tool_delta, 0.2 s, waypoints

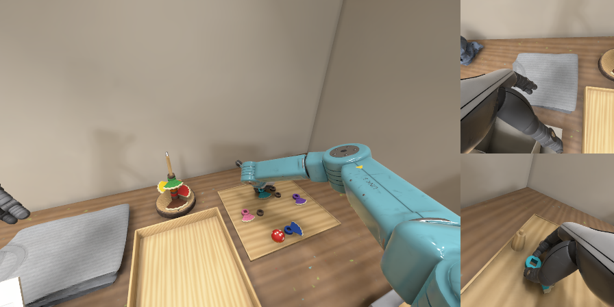R 139 509 609, -12 93 36, 93 -3 38, 13, tips 15 27 124, 15 66 125, 6 44 69. L -389 247 227, 50 86 -2, 78 -47 -41, 96, tips 15 12 123, 21 -106 124, 4 -106 125. Base. Head -36 28. Camera 531, 0 47 88, 100 0 0

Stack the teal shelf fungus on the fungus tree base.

R508496485501500499487t502521494i503481494m500500495 L500500500500500500500 B500500500
